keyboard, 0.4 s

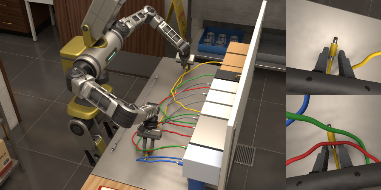R -27 1278 1194, -12 90 -41, -96 0 29, 23. L 226 1272 1896, 15 91 40, 93 0 -36, 23. Base. Camera 1297, -2 62 79, 100 4 0

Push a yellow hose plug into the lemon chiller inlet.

R> a4 f3 s16 L> d1 f8 w3
